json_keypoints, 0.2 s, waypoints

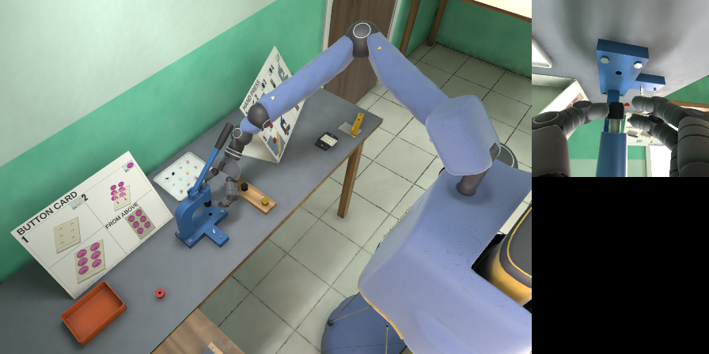R 704 314 95, -17 77 -62, -98 -22 0, 32, tips 0 -28 159, 15 26 160, -15 26 160. Camera -38 702 1238, 47 -41 -78, -69 -73 -3
{"arm": {"points": [723.9, 221.9, 169.2, 728.9, 319.7, 95.1, 678.6, 308.5, 94.9], "thumb": [0.0, -28.3, 159.0], "index": [15.2, 25.6, 159.6], "middle": [-15.2, 25.7, 160.3]}}

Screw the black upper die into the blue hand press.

{"arm": {"points": [724.5, 229.9, 164.7, 727.9, 326.9, 89.9, 679.2, 315.9, 90.1], "thumb": [0.0, -26.6, 158.9], "index": [15.2, 24.7, 159.6], "middle": [-15.2, 25.6, 160.3]}}
